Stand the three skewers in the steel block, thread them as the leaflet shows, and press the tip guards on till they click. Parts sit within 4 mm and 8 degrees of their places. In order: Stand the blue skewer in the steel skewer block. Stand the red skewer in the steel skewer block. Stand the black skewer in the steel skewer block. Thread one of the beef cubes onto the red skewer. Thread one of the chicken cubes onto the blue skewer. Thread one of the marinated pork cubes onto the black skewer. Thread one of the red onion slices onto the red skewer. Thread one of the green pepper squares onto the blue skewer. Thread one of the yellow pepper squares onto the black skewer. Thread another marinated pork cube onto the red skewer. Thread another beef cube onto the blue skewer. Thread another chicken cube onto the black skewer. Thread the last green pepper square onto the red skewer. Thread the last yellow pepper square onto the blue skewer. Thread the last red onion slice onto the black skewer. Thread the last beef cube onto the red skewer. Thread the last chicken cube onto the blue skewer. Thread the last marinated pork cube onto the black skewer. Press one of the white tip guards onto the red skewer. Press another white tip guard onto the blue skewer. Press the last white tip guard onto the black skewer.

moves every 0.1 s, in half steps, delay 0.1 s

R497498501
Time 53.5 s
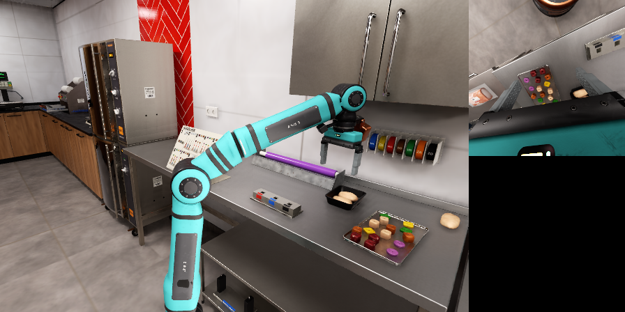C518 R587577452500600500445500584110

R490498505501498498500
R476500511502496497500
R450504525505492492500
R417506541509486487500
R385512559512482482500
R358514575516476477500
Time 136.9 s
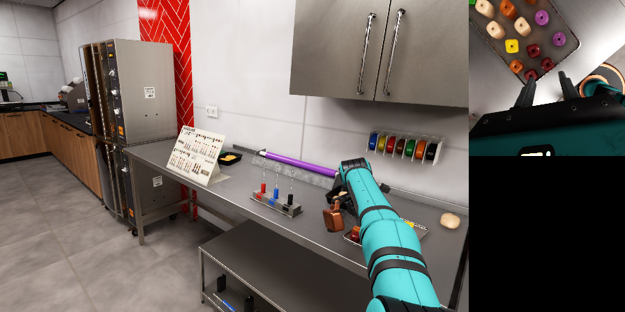C518 R617631446533594507523499403046

R558540549
R532536527502498498500
R515526511
hold
hold
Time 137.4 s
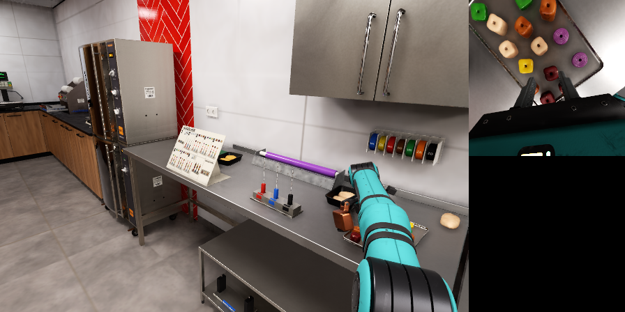C518 R629638456533594508523500403046

R500500500500500500500
hold
hold
R498498498
hold
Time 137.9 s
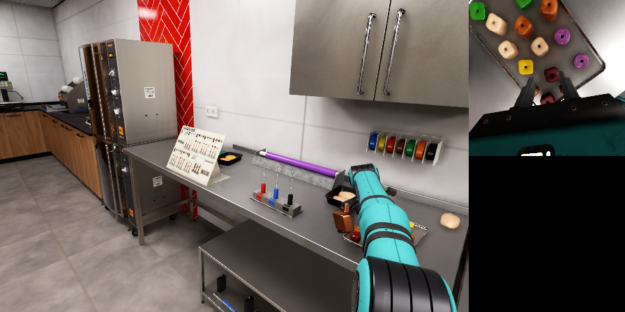C518 R629639456533594508523500403046

R498500496
R501500494
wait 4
R501500492500494500500
R503504486500490500500
R506522484500488500500
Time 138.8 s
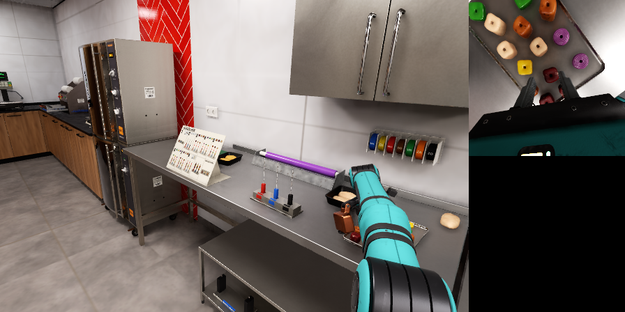C518 R630639455533594508524500403046

R506540487500488500500
R503548490
R501546494
R501530496
hold
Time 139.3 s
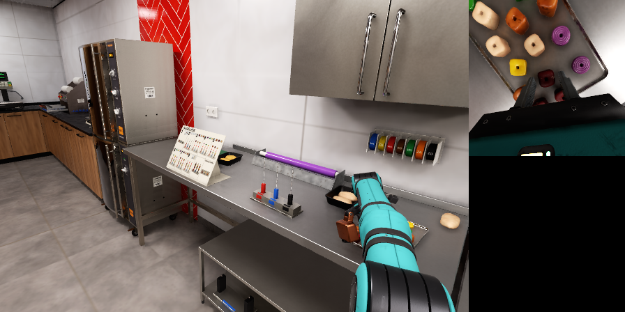C518 R631646453533594510530500405046

hold
hold
R498498500500500500480
hold
hold
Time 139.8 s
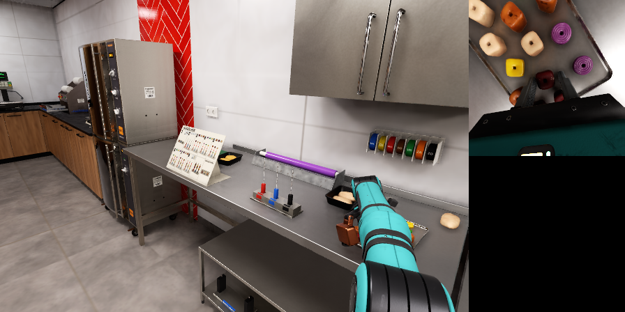C518 R631648453533594510530500405031

R498498498
hold
R498498498502500500494
hold
hold
hold
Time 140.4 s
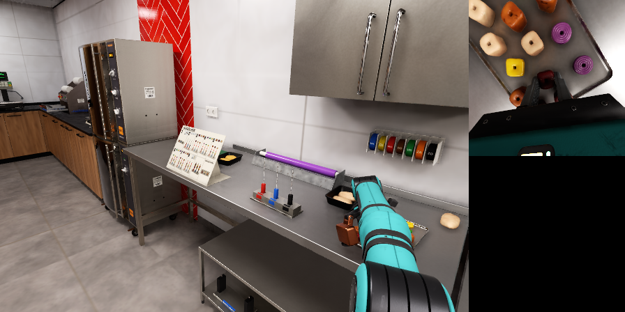C518 R631648453533594511530500405030

R498484500
R495468503
R481440515500496500500
R464418532500490500500
R437408560498482500500
R413404586500474500500
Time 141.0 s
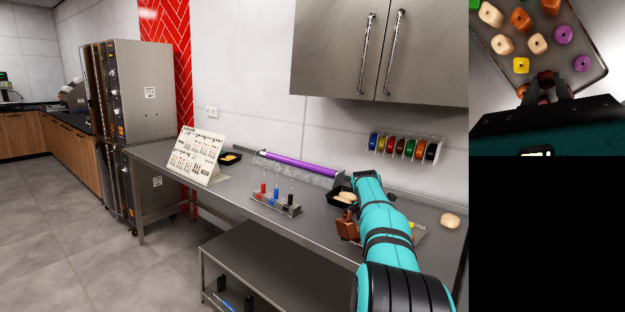C518 R628640456532594511532500405029

R395408605500470500500
R386408613500468500500
R382408616500470500500
R384408618500470500500
R385406620502472501500
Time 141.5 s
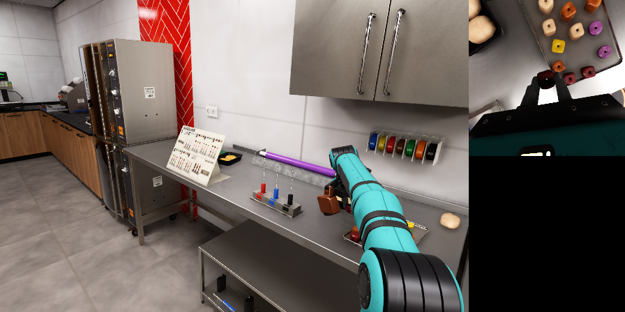C518 R609623475530594516549499413029

R388406620502474501500
R389404619502478501500
R391404620502480501500
R390404621502484501500
R388408621502486501500
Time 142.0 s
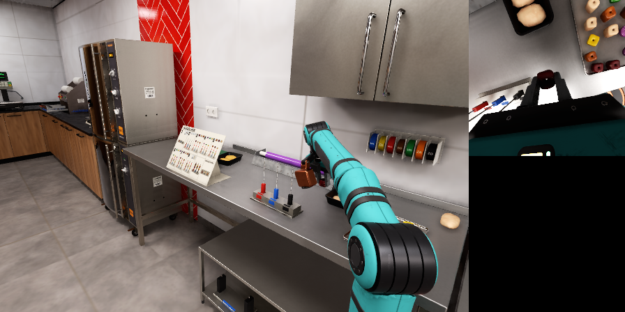C518 R588605498527594521562499421029

R381416618500488500500
R374428617
R364442613501492498500
R357454609
R352468603
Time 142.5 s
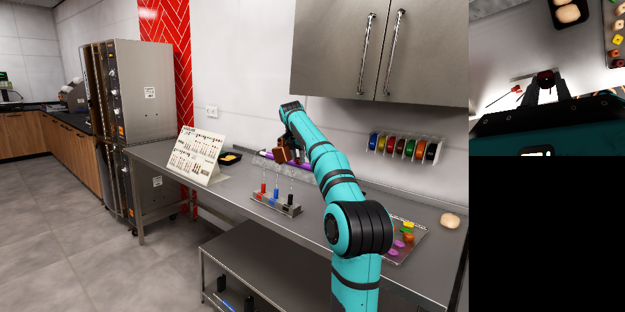C518 R566591520526594522567499425029

R350480597502498501500
R363494583
R384506566
R419518544
R451524525
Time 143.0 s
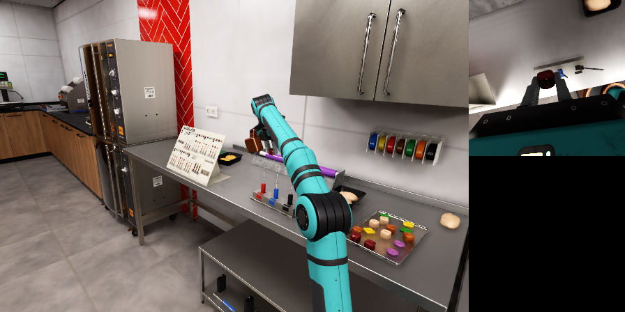C518 R541589537526594523567499426029

R476522510
hold
R496504499
hold
hold
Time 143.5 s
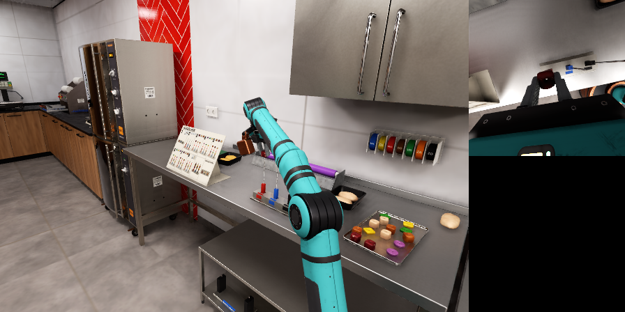C518 R536592539525594523568500426029

hold
hold
hold
hold
R501496496
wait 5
R499504497500498500500
R499512497
R498524496
R498534496
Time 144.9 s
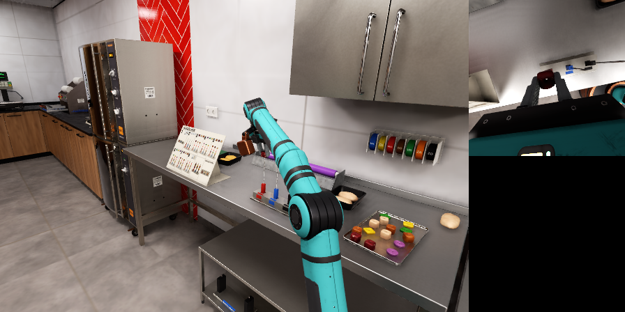C518 R536594539525594523568500427029

R498558496
R500582497
R500610497500502500500
R500624497
R501622496
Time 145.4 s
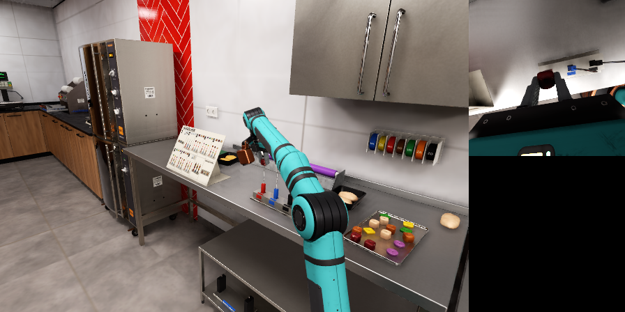C518 R536607539525594523568500427029

R499612494502502501500
R501586496
R498560496
R499532497
hold
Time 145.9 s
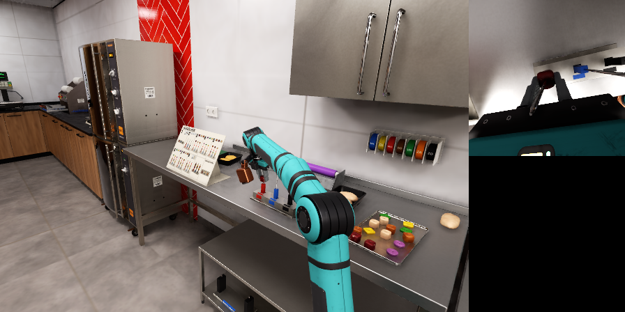C518 R536626539525594523567500426029

R499504497
hold
hold
hold
R499496497500500500513
hold
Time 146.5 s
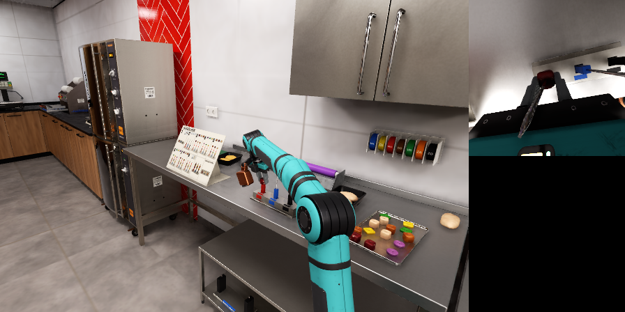C518 R536627539525594523567500426029

hold
hold
R496494492
R486488485
R478482465
R472474442
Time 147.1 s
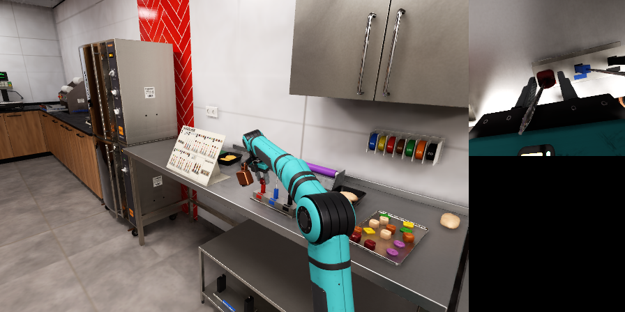C518 R536627539525594523567500426042

R487474416
R518478394500502500500
R557488379
R592496371500504500500
R613502366500506500500
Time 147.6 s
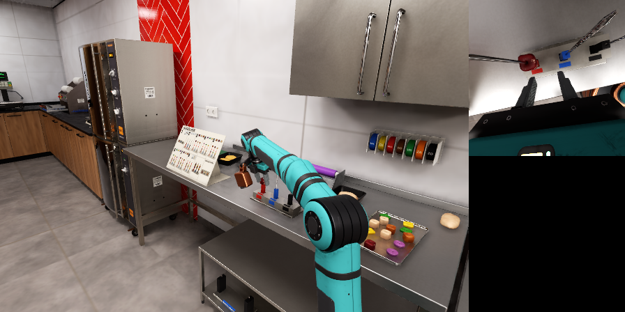C518 R537623522526594523566500425042

R624504367
R635506371498508499500
R640508378
R647510387498508499500
R655510398500508500500
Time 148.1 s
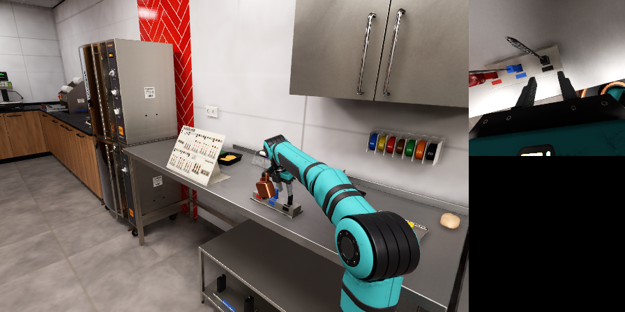C518 R561625499526594522564500423042

R662512411500508500500
R667514423500508500500
R674516437498508499500
R677516449
R682516463499508497500
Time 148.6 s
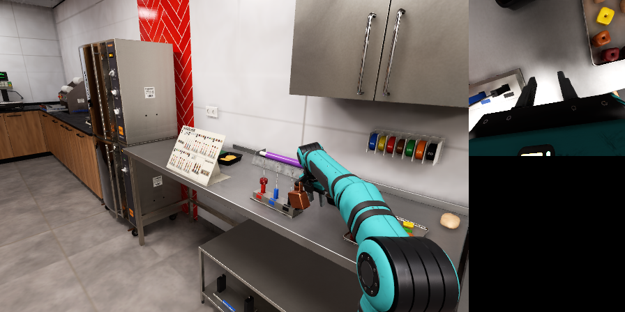C518 R592628484527594521560501420042

R684518474
R683518482501508498500
R684518487501508498500
R671520488
R649526491499506497500
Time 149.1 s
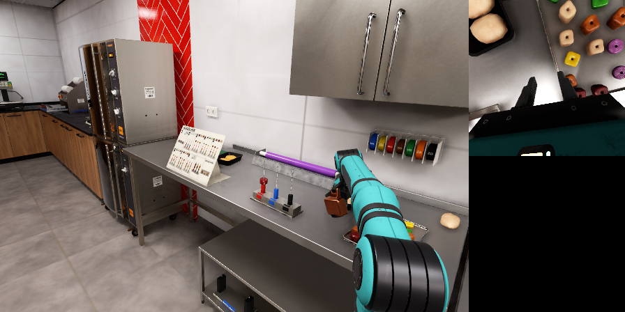C518 R625632480527594520557501418042

R614530492
R573536496499504497500
R539532497
hold
hold
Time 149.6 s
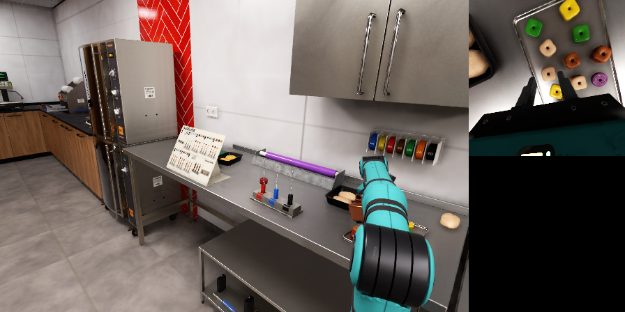C518 R643637479528594519555500417042

hold
hold
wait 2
R500506500500496500500
R500516500500494500504
R500534500500492500500
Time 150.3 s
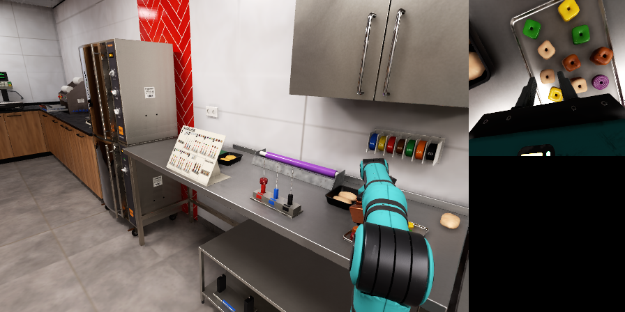C518 R644639479529594519555500417042

R499546497500492500500
R499546497
R499536497
R499522497
R499510497502498501500
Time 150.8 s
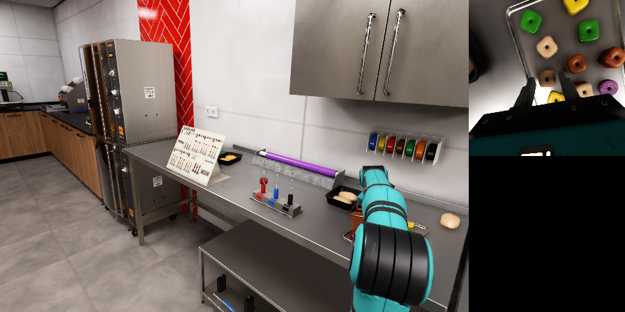C518 R644647479528594520559500419046

hold
hold
R499498497500500500500
R499498497500500500480
hold
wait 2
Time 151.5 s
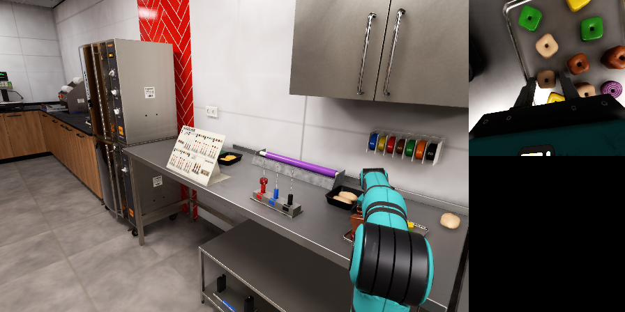C518 R644648479527594520559500419046

hold
hold
R499498497500500500492
hold
hold
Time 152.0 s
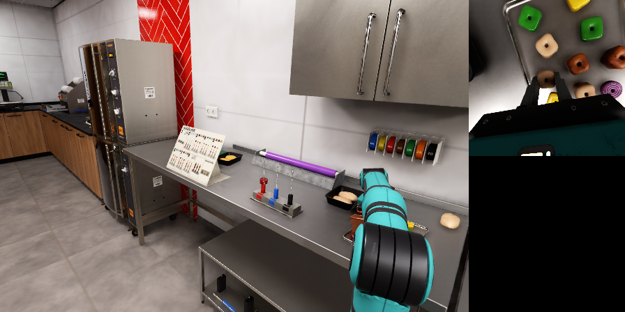C518 R644648479527594520559500419030

hold
R498484499
R495466502
R477436513
R454410525500498500500
R420396548
R391394566500496500500
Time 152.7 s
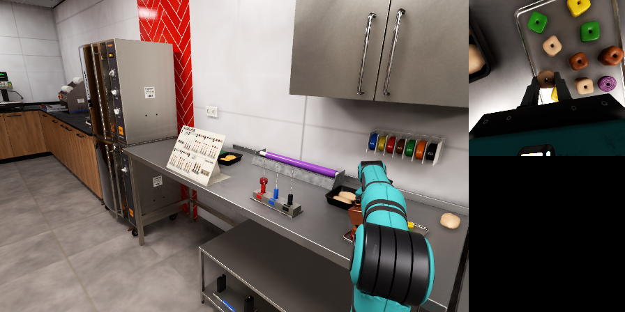C518 R640639481527594520559500420030

R371396578500494500500
R363398584500492500500
R358400583
R354402583502494501500
R349406581502494501500
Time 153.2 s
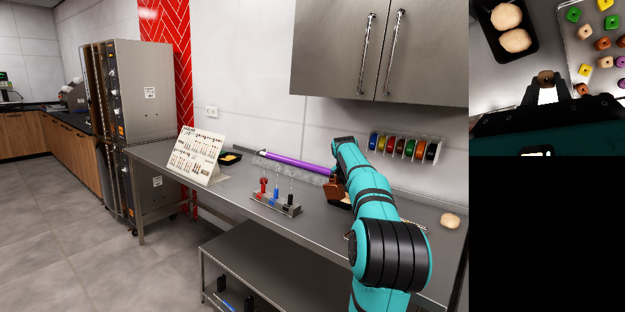C518 R617621496527594520562499421030

R347406579502494501500
R343410576502494501500
R341412572502494501500
R338416569502494501500
R337418565
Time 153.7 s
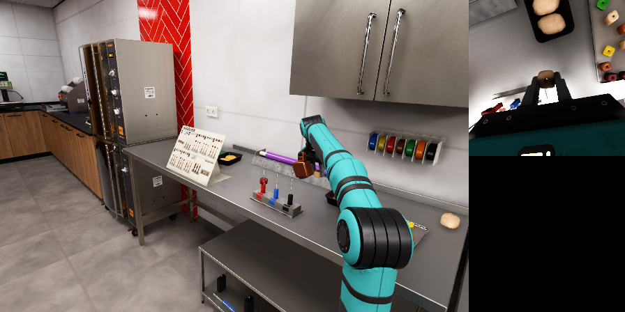C518 R589604511526594522565500424030

R334424563500494500500
R336430559
R350444548500494500500
R373462536
R412488520502496501500
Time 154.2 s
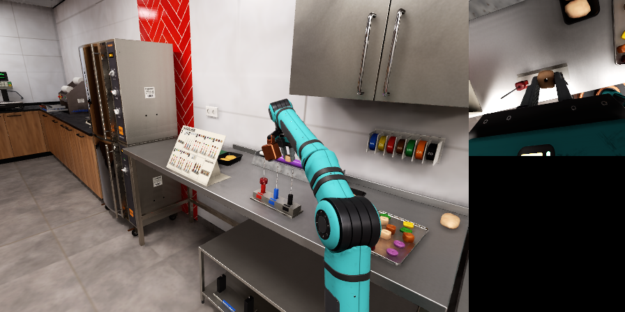C518 R557590523526594522567499426030

R444508511
R472514502
hold
hold
hold
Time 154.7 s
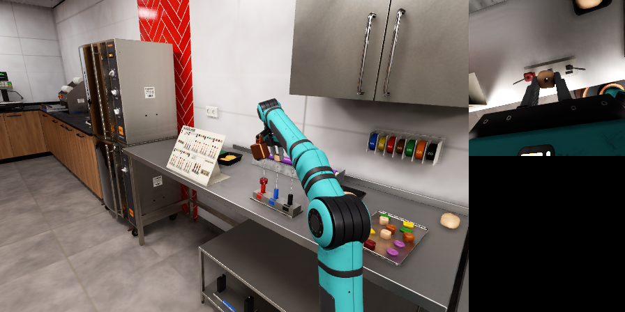C518 R550592524525594523568500427030

R499498497
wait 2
R500504497
R500512497
R500522497
R499534497
R499556497500498500500
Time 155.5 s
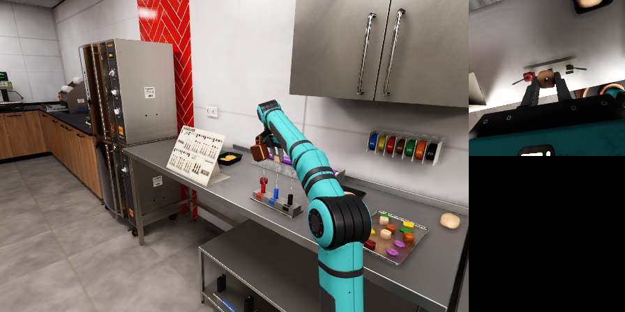C518 R550594524525594523568500427030

R499580497500496500500
R500606497500492500500
R500624497500492500500
R499626494500492500500
R498618496500492500500
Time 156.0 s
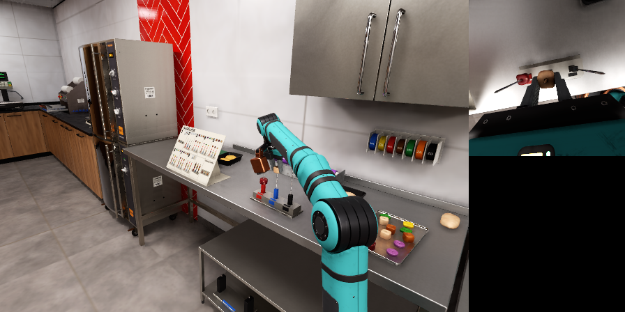C518 R550612525525594524570500429030

R499590494
R499562494
R501534496
R500516497
hold
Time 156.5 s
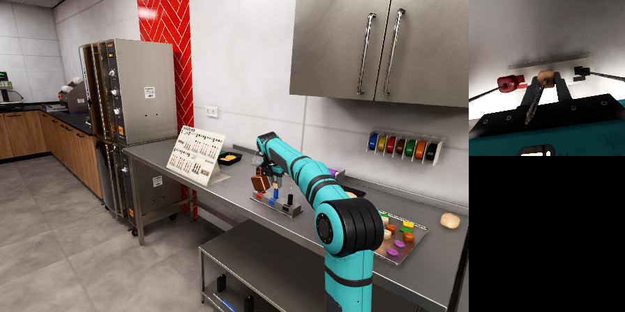C518 R550627524524594525572500431030

hold
hold
R500498497500500500517
hold
hold
